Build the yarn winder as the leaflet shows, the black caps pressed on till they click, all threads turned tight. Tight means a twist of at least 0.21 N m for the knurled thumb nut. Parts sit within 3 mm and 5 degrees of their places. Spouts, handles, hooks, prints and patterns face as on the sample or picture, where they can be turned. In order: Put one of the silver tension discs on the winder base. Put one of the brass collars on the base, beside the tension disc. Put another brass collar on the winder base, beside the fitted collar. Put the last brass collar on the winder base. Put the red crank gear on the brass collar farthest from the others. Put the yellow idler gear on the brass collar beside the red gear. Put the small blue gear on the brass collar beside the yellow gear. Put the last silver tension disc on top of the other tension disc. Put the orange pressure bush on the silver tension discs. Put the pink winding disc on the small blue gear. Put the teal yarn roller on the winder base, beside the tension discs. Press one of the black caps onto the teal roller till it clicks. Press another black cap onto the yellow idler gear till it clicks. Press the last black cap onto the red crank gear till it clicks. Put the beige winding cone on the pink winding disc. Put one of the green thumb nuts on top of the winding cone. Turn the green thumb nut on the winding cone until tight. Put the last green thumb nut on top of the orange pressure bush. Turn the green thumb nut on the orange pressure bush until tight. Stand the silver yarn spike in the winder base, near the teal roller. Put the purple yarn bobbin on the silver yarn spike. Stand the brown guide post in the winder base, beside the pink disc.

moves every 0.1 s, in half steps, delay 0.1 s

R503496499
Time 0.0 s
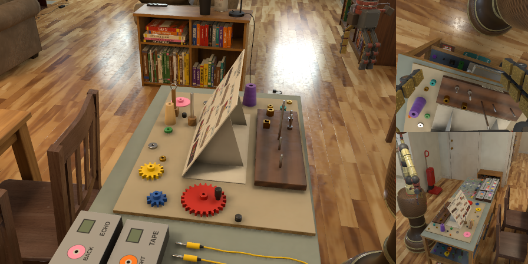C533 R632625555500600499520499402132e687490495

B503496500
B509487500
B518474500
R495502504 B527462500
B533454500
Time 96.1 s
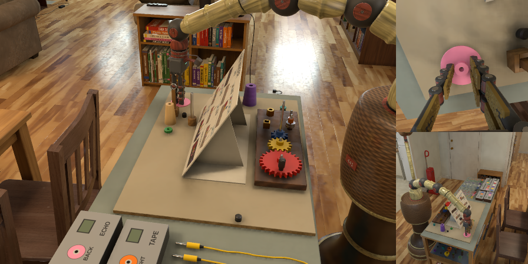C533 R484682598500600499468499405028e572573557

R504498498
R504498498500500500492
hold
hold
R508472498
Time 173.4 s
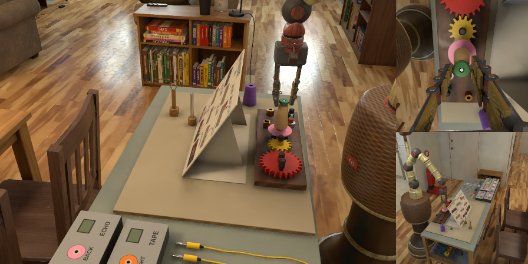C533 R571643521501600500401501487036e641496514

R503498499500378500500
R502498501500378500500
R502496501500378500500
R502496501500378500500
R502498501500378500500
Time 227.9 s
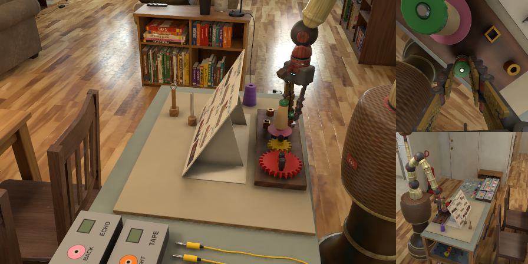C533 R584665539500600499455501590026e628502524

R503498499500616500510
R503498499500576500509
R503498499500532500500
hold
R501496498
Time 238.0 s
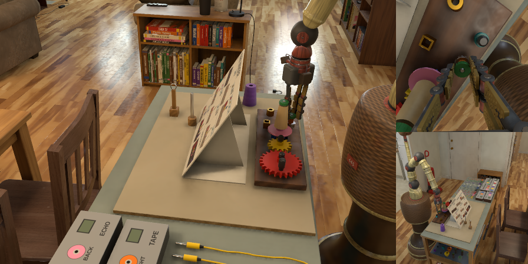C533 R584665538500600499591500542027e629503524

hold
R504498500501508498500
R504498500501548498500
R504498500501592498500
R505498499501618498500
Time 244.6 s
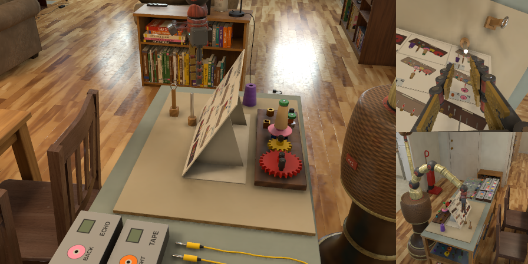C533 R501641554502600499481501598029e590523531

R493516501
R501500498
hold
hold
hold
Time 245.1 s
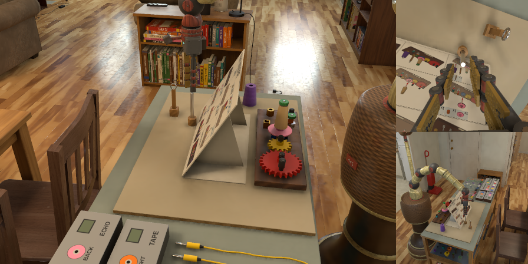C533 R497647555500600499480501598029e587528532

hold
R503496499
hold
hold
R504494498
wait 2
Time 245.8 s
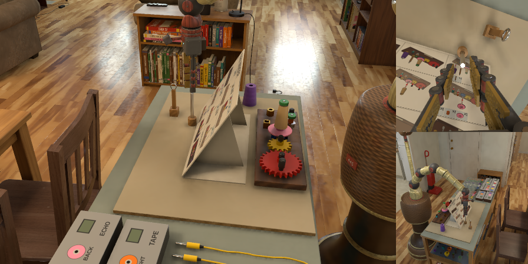C533 R497647555500600499480501598029e587528532

hold
R504516500
R505534503
R508548502
R502544501
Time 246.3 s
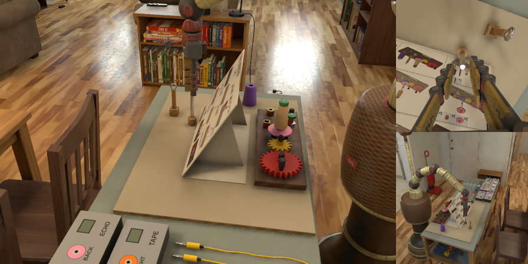C533 R497653555501600499480501598029e585530533

R503536499
R504526498
R504512498
R504502498
hold
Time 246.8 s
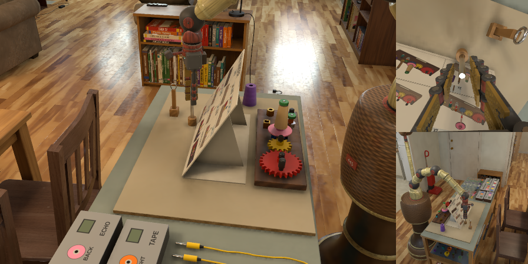C533 R497660555500600500480501598029e583534533

R503496499500500500471
hold
hold
hold
hold
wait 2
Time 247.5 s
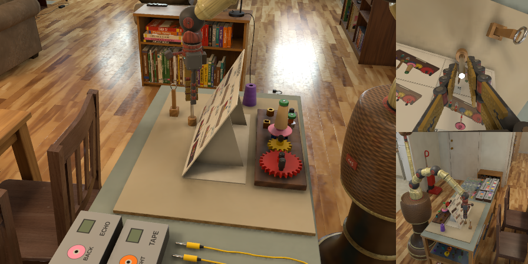C533 R497660556501600499480501598016e583534533

hold
hold
hold
hold
hold
R502472497
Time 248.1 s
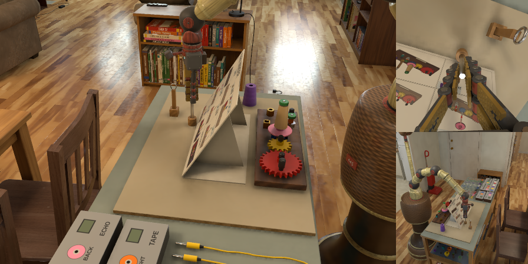C533 R497660555501600499480501598010e583534533

R501446498
R505426507
R515424522
R528428555499500502500
R542434584498500503500
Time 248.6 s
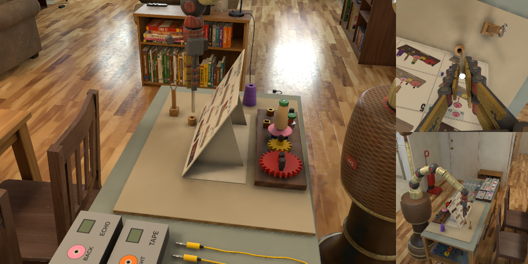C533 R499644560500600500480500598009e589526534

R557448602
R566456602501500503500
R580470589
R595480572502498501500
R611492547
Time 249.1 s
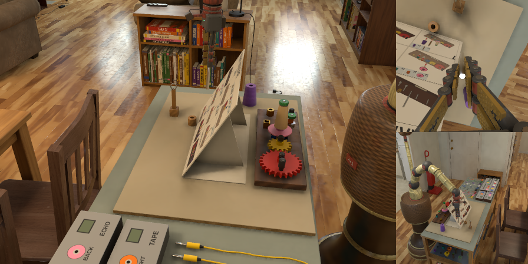C533 R517636584497600498480501598009e603516544

R621500525501496498500
R628508501
R627510483
R618512454
R608514432500500496500
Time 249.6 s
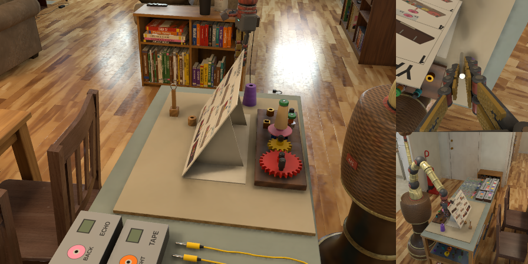C533 R548638584497600499478500598009e621505541

R597516415
R585518411500502496500
R571522420500504496500
R556526438
R532518463
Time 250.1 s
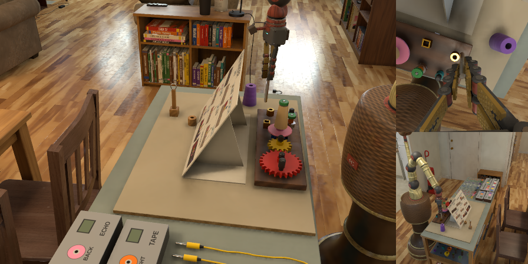C533 R568644565500600500480500598009e632499530

R515508486
R504498498
hold
hold
R502504497
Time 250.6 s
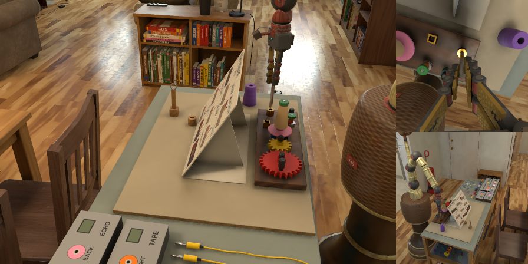C533 R570645563500600499480501598009e632499530

R502512497
R502520497
R501520498
R504522498
R504522498
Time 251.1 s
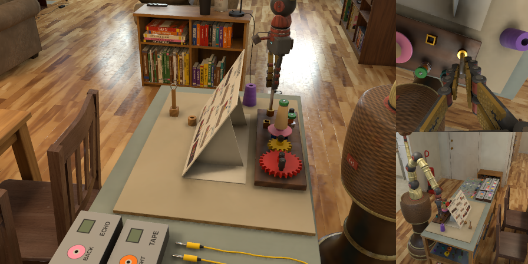C533 R570649563500600499480501598009e630501531

R504526498
R501528498
R503530499
R503528499
R503520499
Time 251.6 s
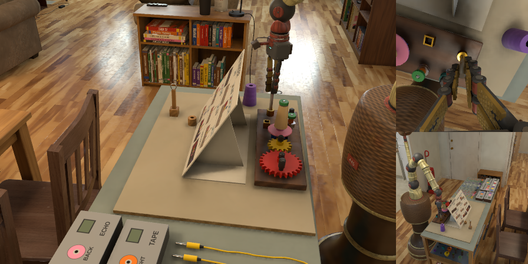C533 R570654563500600499480501598009e627503533

R505516499
hold
hold
R505504499
R505496499
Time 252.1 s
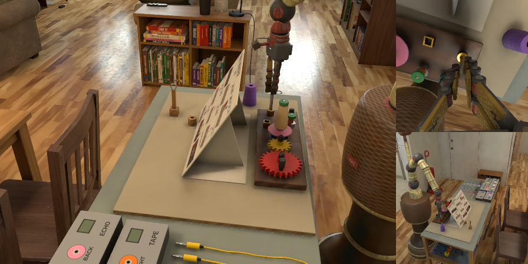C533 R570654563500600499480501598009e627503533

R505494499
hold
hold
hold
R503498499501500498513
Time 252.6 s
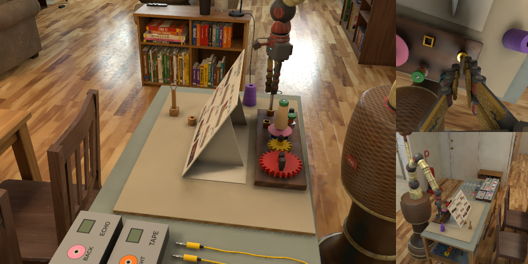C533 R570654563500600499480501598009e628503533

hold
hold
hold
hold
hold
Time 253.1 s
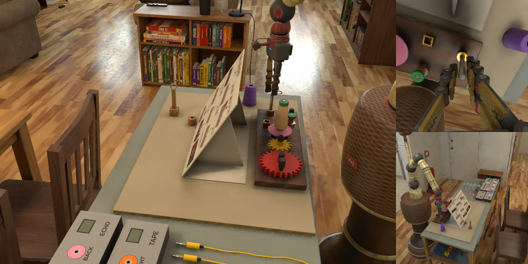C533 R570654563501600500480501598021e627503533

hold
hold
R503472499
R502448501
R499432506
R494434515500500500517
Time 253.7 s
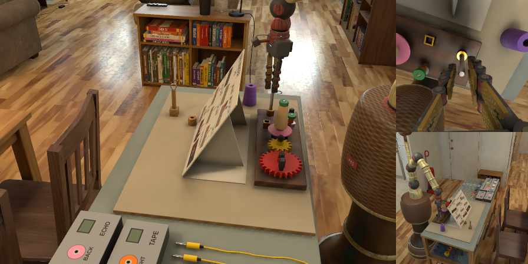C533 R570648563500600500480500598022e632500530

R480452544
R464476572500502500534
R458510589
R458532589500500500540
R464550583500500500538
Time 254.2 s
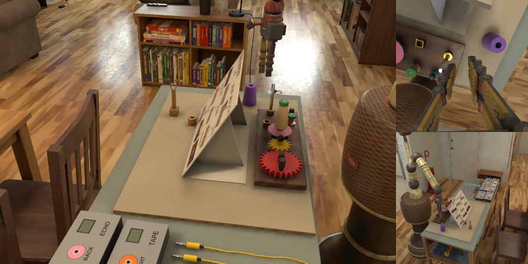C533 R562642578501600499481501598029e625503539

R468556576
R475556564
R480552551503498502500
R489534528
R497514510
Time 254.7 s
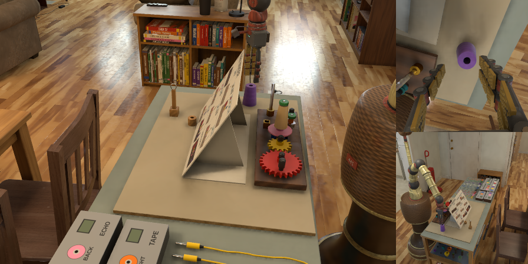C533 R555655594501600499481502598064e616513550

hold
hold
hold
hold
Re487498511
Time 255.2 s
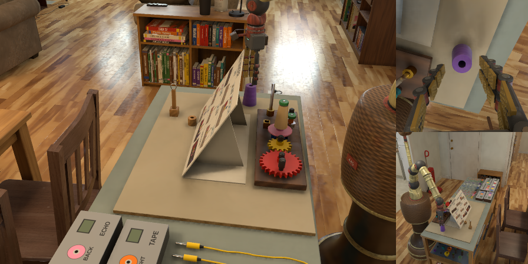C533 R554657596500600500480500598064e614515551

R501498498
hold
hold
hold
R505512499
R505530499
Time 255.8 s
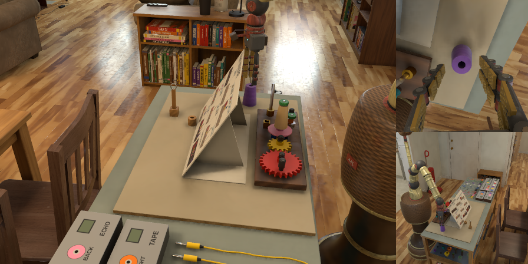C533 R554657596500600500480500598064e614515552

R505544499
R501542498
R504534498
R504522498
R504510498
